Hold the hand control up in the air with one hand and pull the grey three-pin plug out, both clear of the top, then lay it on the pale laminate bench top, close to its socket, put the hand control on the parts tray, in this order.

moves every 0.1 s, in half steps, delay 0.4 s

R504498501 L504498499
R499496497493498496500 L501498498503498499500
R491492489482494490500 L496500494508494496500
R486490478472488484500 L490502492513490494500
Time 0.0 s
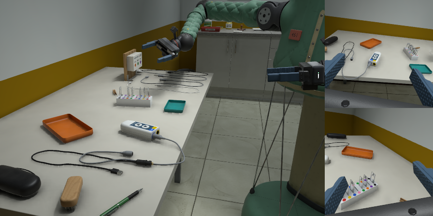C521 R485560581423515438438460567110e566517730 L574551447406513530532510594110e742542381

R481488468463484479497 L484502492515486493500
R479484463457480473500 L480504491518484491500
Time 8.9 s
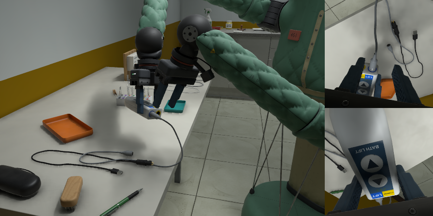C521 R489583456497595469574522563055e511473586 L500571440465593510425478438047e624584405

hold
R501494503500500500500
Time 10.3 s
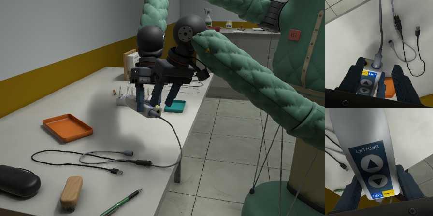C521 R489582456497595469575523562055e511473586 L498572443465593510424478438047e622584406

L494516504
L497508503
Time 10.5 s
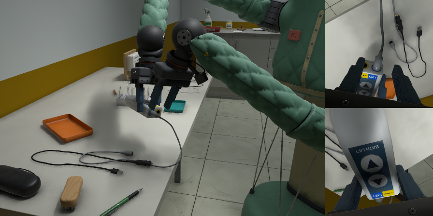C521 R489582456497595469575523562055e511473586 L497575443464593510425477438047e622585407

hold
L501496503
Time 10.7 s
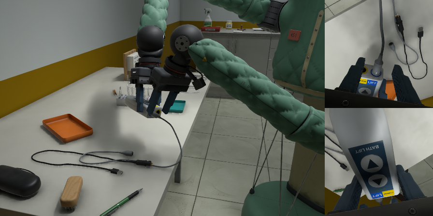C521 R489582456497595469575523562055e511473586 L496578444464593509425477439047e622587408

L501496503500498500460
L501496503500498500460
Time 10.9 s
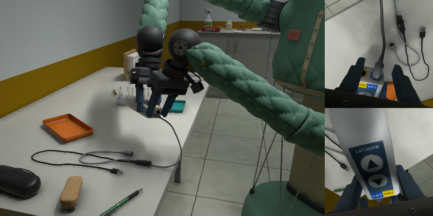C521 R489582456497595469575523562055e511473586 L495581444464593509424477439047e622587408

L501496503499500502460
L501496503499500502468
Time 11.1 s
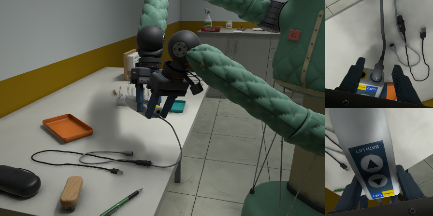C521 R489582456497595469575523562055e511473586 L495581444464593509425477439047e622588408

L501496503500500500500
hold
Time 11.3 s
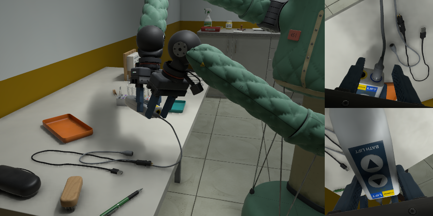C521 R489582456497595469575523562055e511473586 L495581444464593509425477438047e622588408

hold
hold
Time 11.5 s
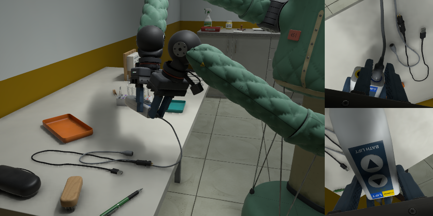C521 R489582456497595469575523562055e511473586 L495581444464593509425477438015e622588408

L508496494
L515496486
L520498477
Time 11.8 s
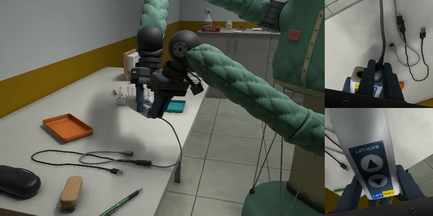C521 R489582456497595469575523562055e511473586 L495581444464593509425477438014e622588408

R496496507 L524498472
L529498465
L530498468
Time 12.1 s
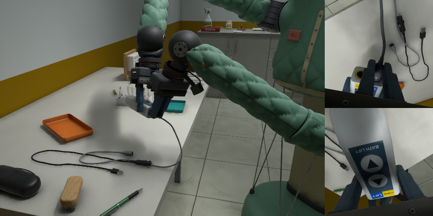C521 R489582455497595469575523562055e511473586 L495581444464593509425477438014e623588408

R501494504 L518498483
hold
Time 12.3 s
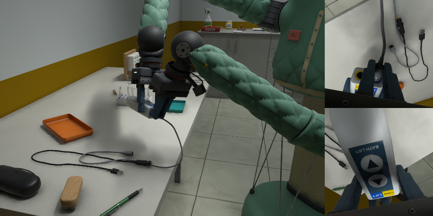C521 R490582455498595468575523562055e511473586 L497581442463592510425477438014e625588407

hold
hold
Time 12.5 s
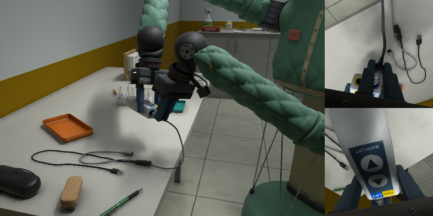C521 R489582455497595469575523562055e511473586 L499581438463593509425477438014e628588405

R480500510503500499500 L483502513503492499500
R456502517503500497500 L463510523505482498500
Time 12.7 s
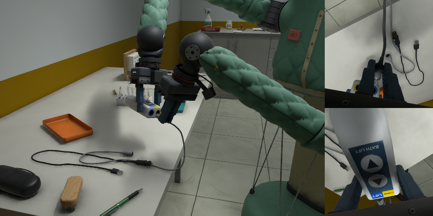C521 R489582456497595469575523562055e511473586 L502582436464593509425477438014e630588404

R432508526502500494500 L443520536506474496500
R418510531502498494500 L433524543506470494500
